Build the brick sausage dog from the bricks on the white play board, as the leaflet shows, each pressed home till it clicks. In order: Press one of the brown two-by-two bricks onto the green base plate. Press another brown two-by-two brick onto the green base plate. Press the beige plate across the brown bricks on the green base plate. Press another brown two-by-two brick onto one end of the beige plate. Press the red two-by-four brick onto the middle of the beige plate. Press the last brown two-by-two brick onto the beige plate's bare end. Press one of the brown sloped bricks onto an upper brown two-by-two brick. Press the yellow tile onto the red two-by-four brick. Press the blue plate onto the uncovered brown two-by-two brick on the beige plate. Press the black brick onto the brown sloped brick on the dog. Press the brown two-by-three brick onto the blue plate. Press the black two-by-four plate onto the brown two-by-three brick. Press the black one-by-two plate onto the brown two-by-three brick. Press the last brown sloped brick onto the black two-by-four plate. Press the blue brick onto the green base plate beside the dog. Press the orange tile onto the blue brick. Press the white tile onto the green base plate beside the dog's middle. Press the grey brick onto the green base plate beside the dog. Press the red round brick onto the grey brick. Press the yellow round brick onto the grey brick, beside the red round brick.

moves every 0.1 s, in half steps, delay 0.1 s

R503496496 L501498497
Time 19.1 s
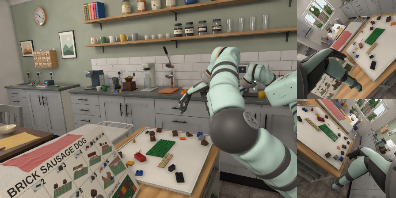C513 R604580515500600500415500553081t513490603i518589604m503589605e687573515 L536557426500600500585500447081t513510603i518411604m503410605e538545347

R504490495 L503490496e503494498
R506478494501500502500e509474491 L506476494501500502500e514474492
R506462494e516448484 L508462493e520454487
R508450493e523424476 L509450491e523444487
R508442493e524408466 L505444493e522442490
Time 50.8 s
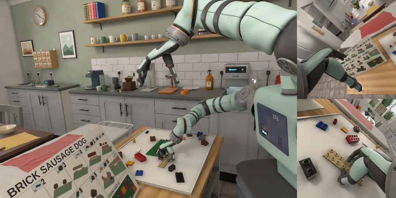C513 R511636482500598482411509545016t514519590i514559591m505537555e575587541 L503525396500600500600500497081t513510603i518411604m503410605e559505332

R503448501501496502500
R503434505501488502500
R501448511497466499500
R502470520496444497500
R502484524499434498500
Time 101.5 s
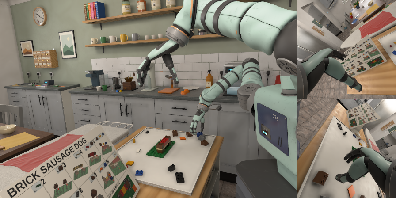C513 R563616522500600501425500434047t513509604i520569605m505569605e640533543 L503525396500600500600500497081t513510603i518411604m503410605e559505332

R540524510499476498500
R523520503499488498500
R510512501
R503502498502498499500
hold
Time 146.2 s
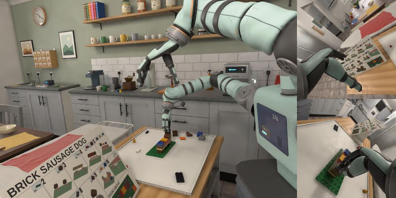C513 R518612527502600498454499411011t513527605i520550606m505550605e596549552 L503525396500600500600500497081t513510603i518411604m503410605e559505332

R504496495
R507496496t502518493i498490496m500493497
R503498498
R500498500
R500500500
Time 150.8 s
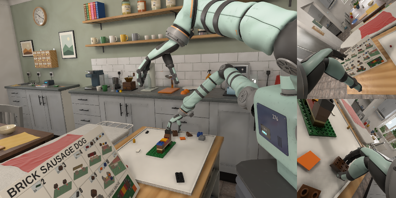C513 R532630564500600500400500501030t513516605i520559606m505559605e609539551 L503525396500600500600500497081t513510603i518411604m503410605e559505332

Rt500504499i500498499m500499499
Rt501511498i500496499m500497499
Rt501517496i499494498m500494498
Rt501518496i499492498m500493498
R503494498t501518495i499490497m499491497
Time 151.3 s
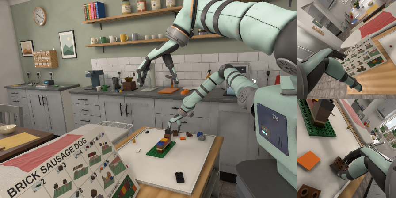C513 R532630564500600500400500501027t513518605i520558606m506558605e609539551 L503525396500600500600500497081t513510603i518411604m503410605e559505332

R503484498
R503470496
R500448491501502502500
R495426482500504500500
R488414466500508500500e513454479
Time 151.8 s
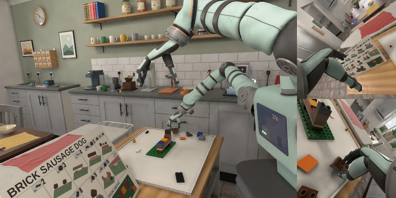C513 R532622563499600500400499502027t513518604i520557605m505557605e611532549 L503525396500600500600500497081t513510603i518411604m503410605e559505332

R481416449500512500500e506448474
R473424435500516500500e485440465
R469436423500518500500e462428448
R464450415498520501500e439422431
R462462407498520501500e430432424
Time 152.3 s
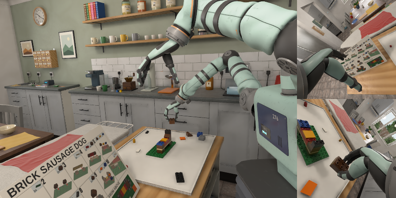C513 R525603547500600501401499515027t512518604i520557605m505557605e604512535 L503525396500600500600500497081t513510603i518411604m503410605e559505332

R462476402497520499500e449466453
R462484402498520501500e468506492
R462488407499522503500e464520506
R462494411499522503500e449516494
R462506411498522501500e430512477
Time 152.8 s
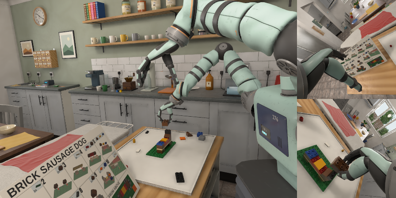C513 R514598521500600502406500534027t512518604i520557605m505557605e591510528 L503525396500600500600500497081t513510603i518411604m503410605e559505332

R465520412498520501500e421516466
R474540432497514502500e430528477
R485554460497508502500e445542496
R496546484e464538506
R503532498t503518496m500491497e481524506
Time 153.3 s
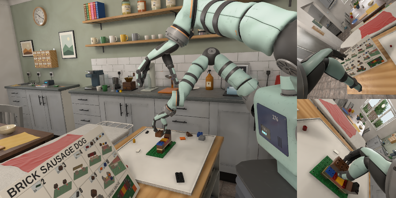C513 R506609504500600501412500547027t512518604i520557605m505558605e575518524 L503525396500600500600500497081t513510603i518411604m503410605e559505332

R505514502e490512503
Re496506500
hold
hold
R499502498500496500500
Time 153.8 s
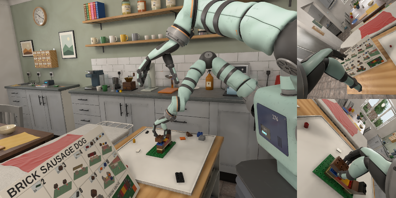C513 R507612504500600500411500547027t514518605i520557605m505557605e574519524 L503525396500600500600500497081t513510603i518411604m503410605e559505332

R498506497502494499500e491510500
R499510498e490514503
R502510499e491516505
R502508499e493516508
R502504499e495514507
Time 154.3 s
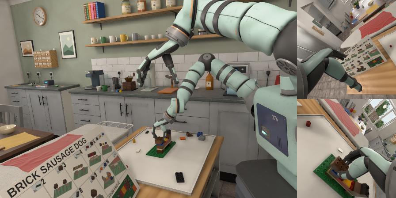C513 R506615503501600501410500544027t514518605i520557605m505557605e573522526 L503525396500600500600500497081t513510603i518411604m503410605e559505332

R502500499e497512506
R502500499e499510507
Rt500518495m500492497e497514506
R503500496
R505500497
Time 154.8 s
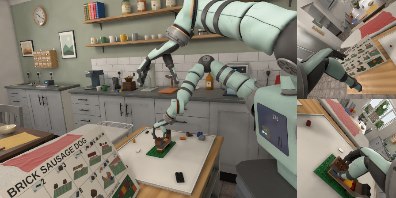C513 R506615503500600501410500544026t514518605i520557605m505557605e573524528 L503525396500600500600500497081t513510603i518411604m503410605e559505332

R506500499
R505500502
R504500503
hold
R502500499
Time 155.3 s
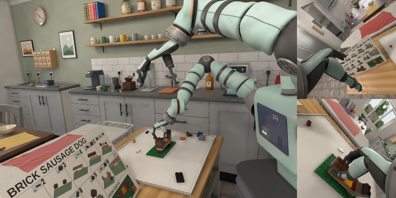C513 R506616503500600501410500544027t513518604i520557605m505557605e574525528 L503525396500600500600500497081t513510603i518411604m503410605e559505332

R502504499
R502510499
R502514499
R503518501
hold
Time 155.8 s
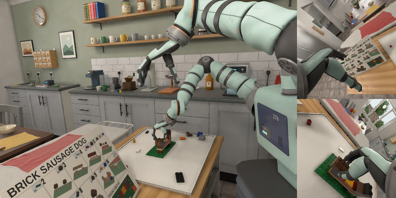C513 R506617503500600501410499544026t513518604i520557605m505557605e572525528 L504525396500600500600500497081t513510603i518411604m503410605e559505332

hold
hold
R502502499500500500500t501509498i499496499m500496499
R502496499t500501500i500500501m500500501
R502496499t500499500i500501500m500501500
R502494499t500499500i500502500m500502500
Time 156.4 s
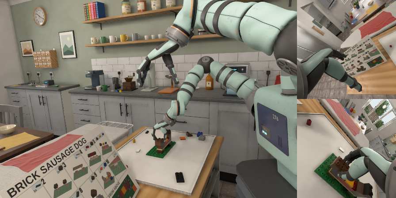C513 R506617503500600501410500544029t512516604i520558605m505558605e573525528 L503525396500600500600500497081t513510603i518411604m503410605e559505332

R502486499t500499500i500502500m500502500
R503474498t500498500i500503500m500503500
R503454498t500495500i500506500m500506500e519490510
R502436499t500497500m500506500
R502420499t500499500i500504500
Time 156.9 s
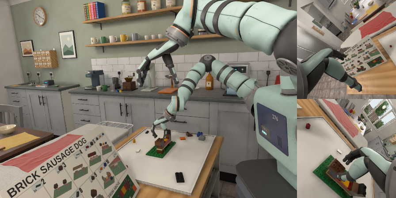C513 R506608503500600501410499544039t512512604i520564605m505564605e577522530 L503525396500600500600500497081t513510603i518411604m503410605e559505332

R502412499
R502418499
R502428499
R501450497
R501472497
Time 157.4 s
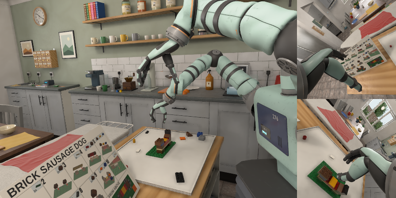C513 R506588503500600501410499544040t512513604i520565605m505565605e585517532 L503525396500600500600500497081t513510603i518411604m503410605e559505332

R502488499
hold
hold
R503496498
R504494503
R505488513499504503500
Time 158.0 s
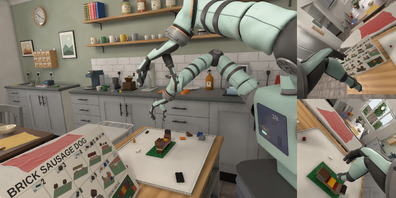C513 R506587504500600501410499544040t512513604i520565605m505565605e586517532 L503525396500600500600500497081t513510603i518411604m503410605e559505332

R509482525500508504500
R514476538498512505500
R518472549498516508500e535506522
R523472554496518509500e540508523
R528476555493520508500e545516528
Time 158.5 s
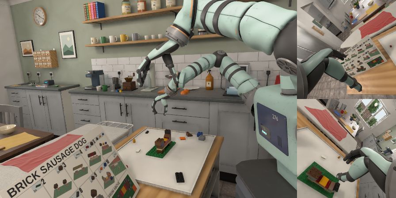C513 R509581515494600499417495555040t512513604i520565605m505565605e595520539 L503525396500600500600500497081t513510603i518411604m503410605e559505332

R531482551490522506500e545528532
R532492544487520505500e540542535
R528504530482518505500e534552536
R523516512479512503500e521560534
R517526489476506502500e508568530
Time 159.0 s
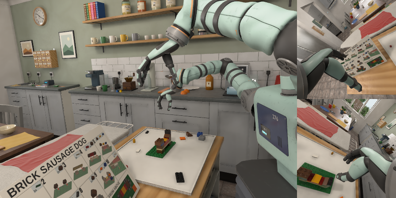C513 R516581525487598484427501568040t512513604i520565605m505565605e606534549 L503525396500600500600500497081t513510603i518411604m503410605e559505332

R507532459475500500500e486574524
R496532431476490497500e464578518
R490528407479482496500e444580511
R486522384482476496500e422574500
R487512370486468496500e409556484
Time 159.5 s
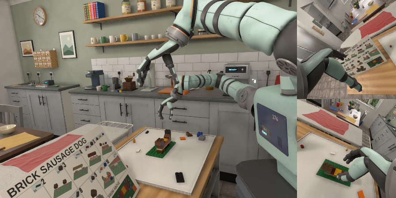C513 R514590504493593463420517558040t512513604i520565605m505565605e595555553 L503525396500600500600500497081t513510603i518411604m503410605e559505332

R493502360494464497500e401542475
R502494359500462500500e400524464
R511488363505460502500e401510454
R518484376508460502500e409494448
R525484388512464505500e417484445
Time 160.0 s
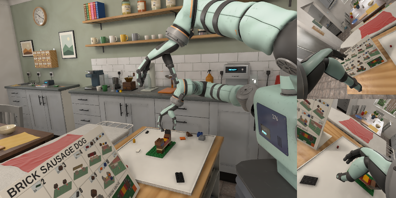C513 R516590467508594465405517527040t512513604i520565605m505565605e568559542 L503525396500600500600500497081t513510603i518411604m503410605e559505332

R527486405515468506500e429476446
R526486424515472506500e443474451
R524488441515476506500e456472454
R521492456512482505500e467478461
R517492470509486504500e478484473
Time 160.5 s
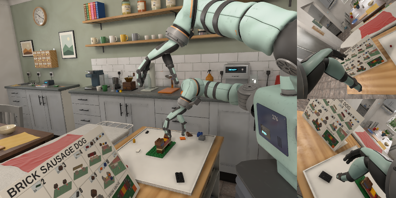C513 R522587448509598481401510505040t512513604i520565605m505565605e553551529 L503525396500600500600500497081t513510603i518411604m503410605e559505332

R511496483506492503500e486492483
R505496493
hold
hold
hold
R503510501t500501500
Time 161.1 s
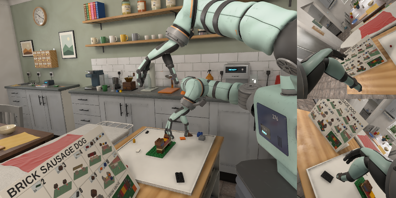C513 R523587446508598484400509501040t512513604i520565605m505565605e551550527 L503525396500600500600500497081t513510603i518411604m503410605e559505332

R502526499
R502552499
R503576501
R503594501
R504604500
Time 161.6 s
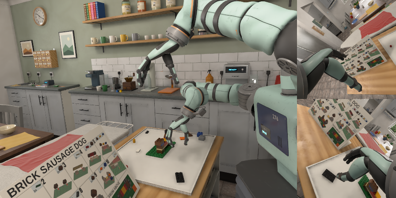C513 R523601446509598484400509502039t512514604i520565605m505566605e551562527 L503525396500600500600500497081t513510603i518411604m503410605e559505332

R504600500498498501500
R504586500
R503562501
R502536499
R502514499
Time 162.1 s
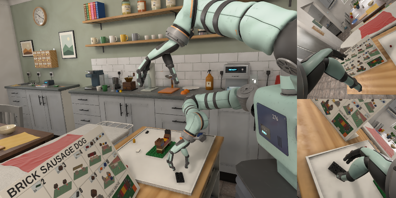C513 R523624446509598484400509500039t512514604i520565605m505566605e554578527 L503525396500600500600500497081t513510603i518411604m503410605e559505332

R502502499
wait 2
Rt500499500i500501500m500499500
Rt500494501i498507501m499492497
Rt500486501i496514501m499477482
Rt500481500i494520499m499475469
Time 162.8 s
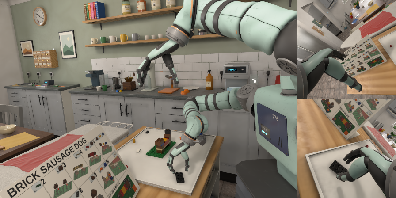C513 R523626446509598484400509501042t512510605i519569606m505561603e554578527 L503525396500600500600500497081t513510603i518411604m503410605e559505332

Rt501485499i496514499m500481465
Rt501488497i497508498m500492476
Rt500494498i498504498m501497490
Rt500496499m501499495
Rm501500497
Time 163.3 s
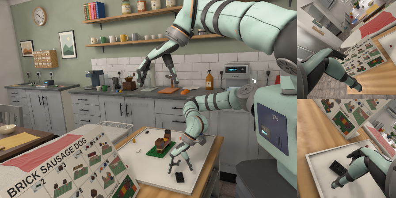C513 R523626446509598484400509501058t513491603i513585605m505536566e554578527 L503525396500600500600500497081t513510603i518411604m503410605e559505332

Rm500500497
hold
Rt500502500i500498500
R502498499t500507501i500493496
R502500499t500510499i500489491
R502500499t500513493i500491489
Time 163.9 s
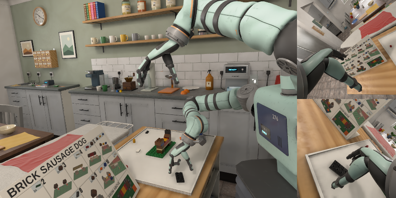C513 R523626446509598484400509501048t513496604i513576603m505536562e554579527 L503525396500600500600500497081t513510603i518411604m503410605e559505332

R502500499t500514487i500491488
R502500499t500510488i500492493
R502502499t500509492i500497496
R502508499t499502497i500497499
R502516499503502501500t500503499
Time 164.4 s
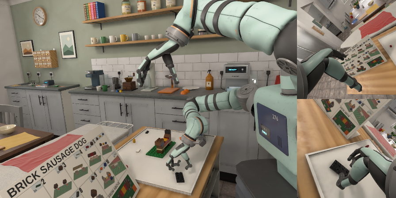C513 R523628446509598484400509501027t513512591i513567591m505536562e554580527 L503525396500600500600500497081t513510603i518411604m503410605e559505332

R502522499t500502500i500497500m500500499
R502524499500500500500t500501500i500499500m500501500
R502524499t500501500i500498500
R502522499t500501500i500498500m500500501
R504516500t501504500i501495500
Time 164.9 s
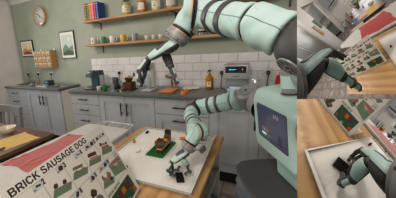C513 R523635446509598484400509501024t513514591i513563591m505537562e556584526 L503525396500600500600500497081t513510603i518411604m503410605e559505332

R503508501t501504500i501495500
R502504499t501504500i501495500
R502500499i500495500
Rt500499500i500498501
Rt500500499i500499500m500500499
Rt500502499i501498499m500500497
hold
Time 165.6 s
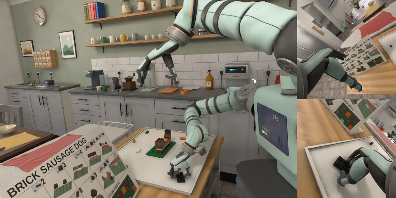C513 R523636446508598484400509501018t514516590i514558591m505537562e556585526 L503525396500600500600500497081t513510603i518411604m503410605e559505332

Rt500504499i500496499m500500497
Rm500500497
hold
Rm500500497
Ri501495499
hold
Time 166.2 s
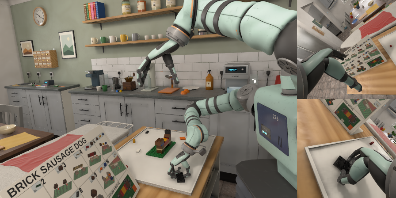C513 R523636446508598484400509501017t514518591i514558591m505537556e556585526 L503525396500600500600500497081t513510603i518411604m503410605e559505332

Rt500502499m500500498
R502488499
R503474501
R501454506500496500500
R497438515500492500500
R492436534499482498500
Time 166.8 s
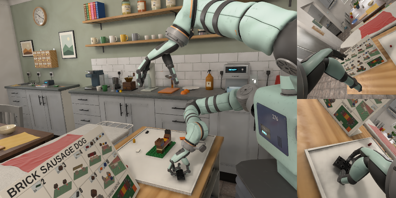C513 R523629447509598485400509499017t514518591i514558592m505537555e556579529 L503525396500600500600500497081t513510603i518411604m503410605e559505332

R486444553498470497500
R484456566496464497500
R482464570496462497500
R480470571499460498500
R480474571499458498500
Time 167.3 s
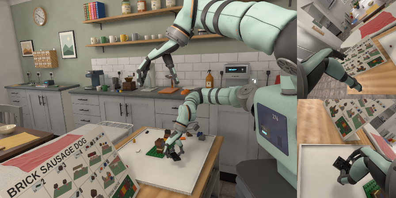C513 R518617463515598486405511469016t514518591i514558592m505537555e570565543 L503525396500600500600500497081t513510603i518411604m503410605e559505332

R480478571498458497500
R480480571498460497500
R481484572499460498500
R481486572499458498500
R483488571501458497500
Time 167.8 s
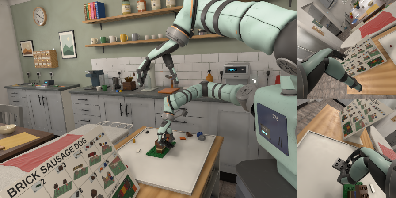C513 R513612483522597492424511436016t514519591i515558592m505537555e578561548 L503525396500600500600500497081t513510603i518411604m503410605e559505332

R483490569500458496500
R484494562500462496500
R486498553501466497500
R491502537502476499500
R496502521502486499500
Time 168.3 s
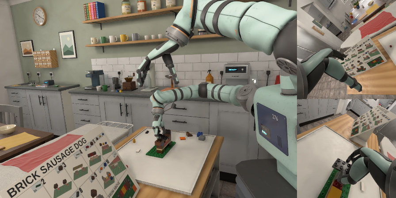C513 R508611501526597499451512414016t514519591i514558592m505537555e574563546 L503525396500600500600500497081t513510603i518411604m503410605e559505332

R500500509
Rt499501499m500501500
Rt499500499i500497498
Rm500500501
Rm500500502
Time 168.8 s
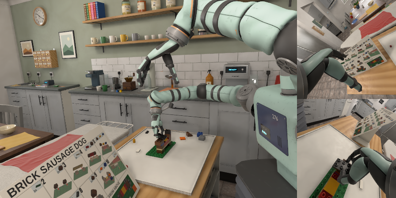C513 R507612503526596500454513412017t514518591i514558591m505537555e574564545 L503525396500600500600500497081t513510603i518411604m503410605e559505332

R501496497496500497500
R499496498489502492500
R497496499481504486500
R497498499474504482500
R498500501477502483500
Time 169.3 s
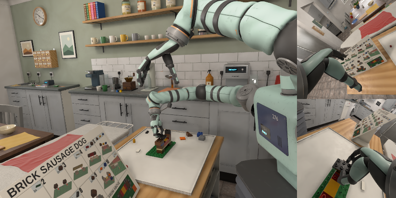C513 R507611503534593490454507412017t514518590i514557591m505537556e571566544 L503525396500600500600500497081t513510603i518411604m503410605e559505332

R500502500484500488500
R501500497493500495500
hold
hold
hold
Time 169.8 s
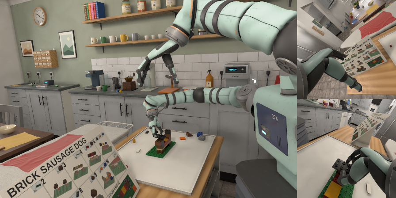C513 R506612503541589480454501411017t514518590i514557591m505537556e569568542 L503525396500600500600500497081t513510603i518411604m503410605e559505332

R502502499503502496500
R503506498505504493500
R503506496
R503506496501500497500
R503506498
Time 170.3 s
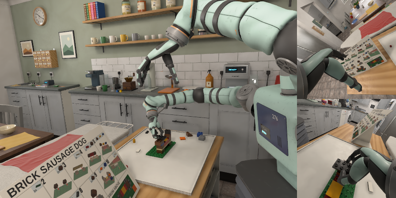C513 R506614503543588481452505412017t514518590i514557591m505537556e568569542 L503525396500600500600500497081t513510603i518411604m503410605e559505332

R503504498
R503500501
hold
R502498499
R499500498
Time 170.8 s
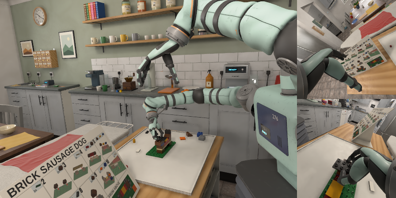C513 R507615503544588481452505412017t514518590i514558591m505537556e568569542 L503525396500600500600500497081t513510603i518411604m503410605e559505332

R500500496
R502498495
R504498495i500497499
R505498497t500502500i501496499
Rt500503500m500500499
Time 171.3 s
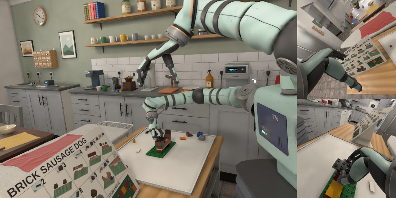C513 R506615503544588481452505412017t514518590i514557591m505537556e568570542 L503525396500600500600500497081t513510603i518411604m503410605e559505332

R503500501
R502502499m500500498
R502504499t499502499
hold
hold
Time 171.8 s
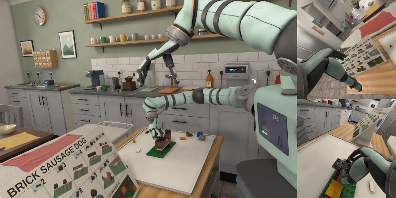C513 R506615503544588481452505412017t514518591i515558591m505537555e568570541 L503525396500600500600500497081t513510603i518411604m503410605e559505332

hold
R503500498t500501499i500498499
R502496499t499500500i500499500
R502496499t500499500i500501500
Rt500498500i500502500
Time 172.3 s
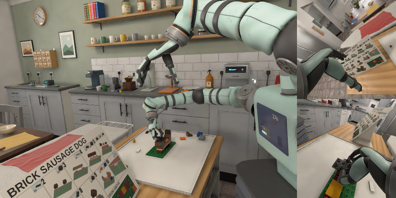C513 R506615503544588481452505412017t514518591i515558591m505537554e568570541 L503525396500600500600500497081t513510603i518411604m503410605e559505332

R503492498t500497500i500503500
R503488498i500504500m500500501
R503484498t500499500i499503501m500499504
R503482496t500504500i499497501m500499508
R501484497503500505500t500506500
